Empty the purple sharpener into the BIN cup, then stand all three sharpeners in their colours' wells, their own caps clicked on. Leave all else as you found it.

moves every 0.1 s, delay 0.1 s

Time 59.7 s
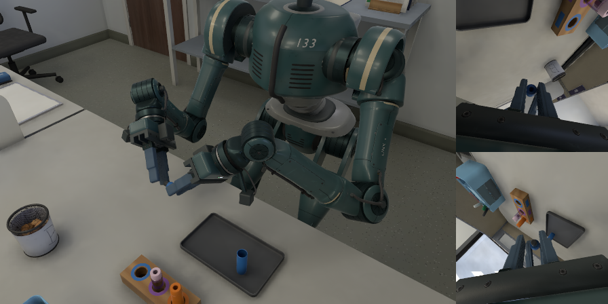C538 R462629387519555419540571557026e470653480 L469630382421562504451441436018e573640382

R512501492494486516500 L517489493483514501500
R517502487492481523500 L523485490475520502500
R521502485490477527500 L528481489471524502500
R522502485490476528500 L529481489470526502500
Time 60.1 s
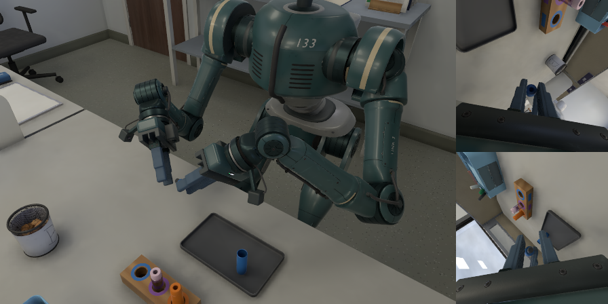C538 R466629386522553418513581557026e467652482 L477625379421561505442428462018e580636377

R522503485490476528500 L528482489469526502500
R523504484490476528500 L528483488469526502500
R524504483490476528503 L527483487469526502500
R524506482490476529500 L527484487469526502500
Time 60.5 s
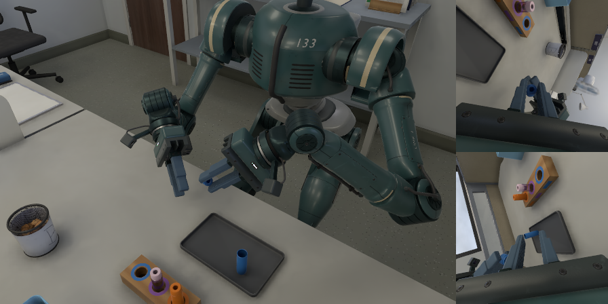C538 R476630379529552420460583540026e461649480 L489617374421561507441421519018e593627371

R524507482490476529503 L526486488469526503500
R525508482490476528500e496489484 L525487487469526502500
R526509481490476528504 L524488487469526502500
R526509479490476528500 L524489486470526502500
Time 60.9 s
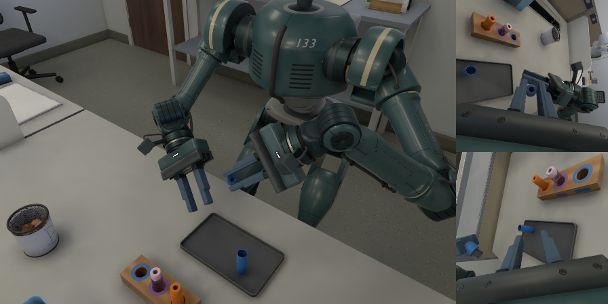C538 R484632372533555423424563512032e457644475 L499612369421561510459436565018e604620368

R526510479490476528504 L524489486470526502500
R527511479490476528500 L523489486469526502500
R523510482491479525500 L520491488472523502500
R518507486493484519500 L516493490478518502500
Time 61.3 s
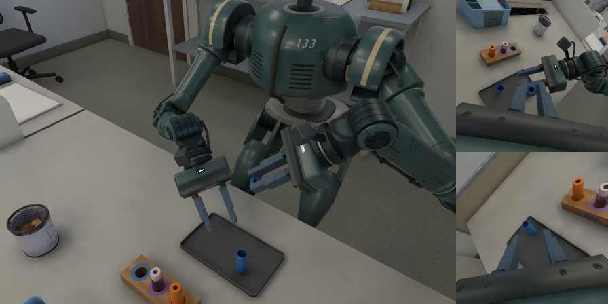C538 R497638362536560428407521470040e457637465 L510606362423563513498478597018e611615368

R511504491495490512500 L510496494486511501500
R505501496498495506500 L504498497
L501499499499501500500
L500500500
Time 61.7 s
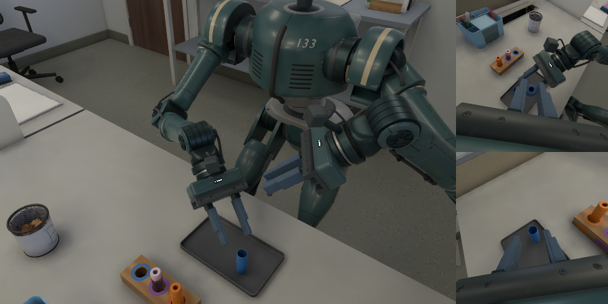C538 R502640357536562430411499454040e457633460 L515604359424564512516500599018e614613368

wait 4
R499500500
hold
hold
hold
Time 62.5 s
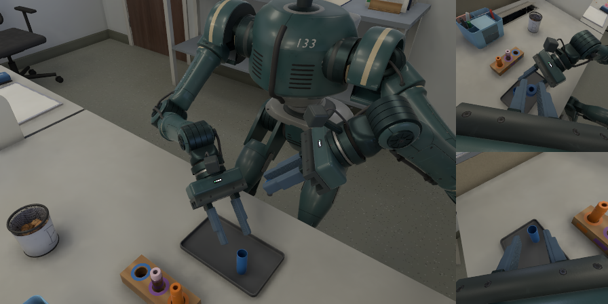C538 R502640357536562431411500454040e457633460 L515604359424564513516499599018e614613368

R501504498
R503509496
R505517492500500499500
R506522489500500499494
R506522489
